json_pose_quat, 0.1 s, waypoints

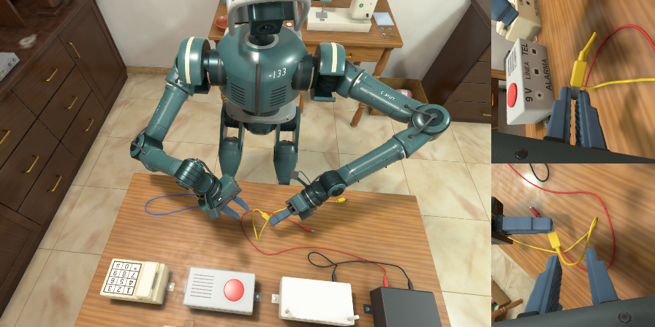R 473 -21 157, 5 58 -82, 60 -67 -44, 27. L 467 82 92, 41 -74 -53, -44 35 -83, 7. Base. Camera 790 42 888, -55 -8 -83, -10 99 -2
{"right": {"position": [0.473, -0.021, 0.157], "rotation": [0.280, -0.905, -0.297, -0.118], "gripper": 0.027}, "left": {"position": [0.467, 0.082, 0.092], "rotation": [0.068, -0.306, 0.820, -0.479], "gripper": 0.007}, "base": [0.000, 0.000, 0.000]}

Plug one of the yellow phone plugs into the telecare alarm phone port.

{"right": {"position": [0.467, -0.007, 0.144], "rotation": [0.282, -0.904, -0.300, -0.115]}, "left": {"position": [0.476, 0.060, 0.097], "rotation": [0.060, -0.259, 0.816, -0.514], "gripper": 0.000}}
